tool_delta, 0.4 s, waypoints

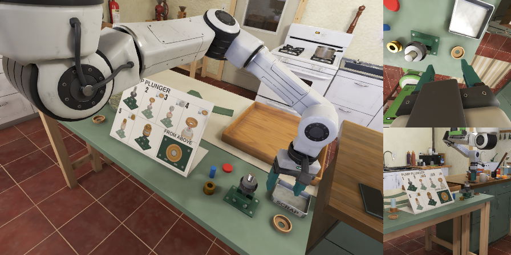R 317 454 376, 1 100 0, 98 -1 -19, 67. Base. Camera 609, 6 58 81, 99 -11 0

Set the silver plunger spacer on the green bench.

R535428493501500499491 B500500500
